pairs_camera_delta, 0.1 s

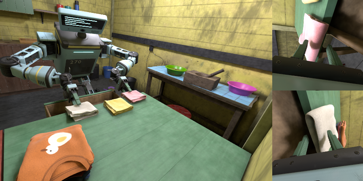R -322 87 731, 54 73 -43, 37 -66 -65, 54. L -56 20 959, 54 73 -43, -39 66 64, 54. Base. Camera 1203, 12 -91 -41

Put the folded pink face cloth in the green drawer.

R: position x=+2 y=-2 z=-3 rotation rx=-2.9 ry=+0.5 rz=-2.0 grip=-4 | L: position x=+2 y=-2 z=-4 rotation rx=-2.7 ry=+0.7 rz=-2.4 grip=-4 | base forward=+0 left=+0 turn_left=+0.0
